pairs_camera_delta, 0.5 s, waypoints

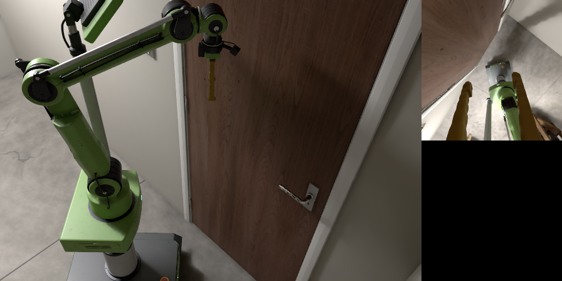R 3 -182 1317, -1 70 72, 0 72 -70, 96. Camera 2219, 1 -70 -71

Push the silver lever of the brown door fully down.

position x=+11 y=+17 z=+7 rotation rx=+3.2 ry=+1.9 rz=+0.7
